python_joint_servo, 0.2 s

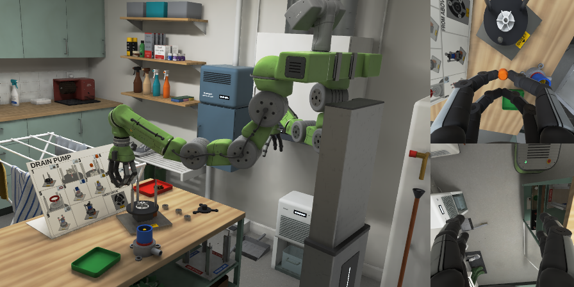R joints 27 -13 90 35 122 145 5, 465 -393 210, 0 0 -100, 0 100 0, 126, tips 18 -74 147, 18 74 147, -18 74 147, -18 -74 147. L joints 26 23 44 47 117 151 110, 560 430 210, 1 1 -100, -95 -33 -1, 11, tips 19 15 146, 18 -12 146, -18 -5 145, -18 5 145. Torso joints 847. Base. Camera -624 1213 759, 65 -71 -26, -73 -68 5
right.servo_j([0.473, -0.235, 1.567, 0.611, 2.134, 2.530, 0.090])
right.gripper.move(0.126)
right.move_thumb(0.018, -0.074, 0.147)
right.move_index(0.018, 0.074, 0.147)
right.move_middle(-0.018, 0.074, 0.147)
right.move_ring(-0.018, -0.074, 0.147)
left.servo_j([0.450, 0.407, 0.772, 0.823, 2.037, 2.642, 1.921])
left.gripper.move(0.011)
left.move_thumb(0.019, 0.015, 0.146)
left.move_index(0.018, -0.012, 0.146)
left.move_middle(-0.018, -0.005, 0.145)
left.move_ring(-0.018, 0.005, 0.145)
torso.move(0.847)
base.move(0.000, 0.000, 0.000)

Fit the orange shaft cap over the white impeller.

left.servo_j([0.352, 0.391, 0.787, 0.828, 2.009, 2.680, 1.933])
left.gripper.move(0.000)
left.move_thumb(0.019, -0.006, 0.136)
left.move_index(0.018, 0.016, 0.129)
left.move_middle(-0.018, 0.023, 0.127)
left.move_ring(-0.018, -0.023, 0.127)
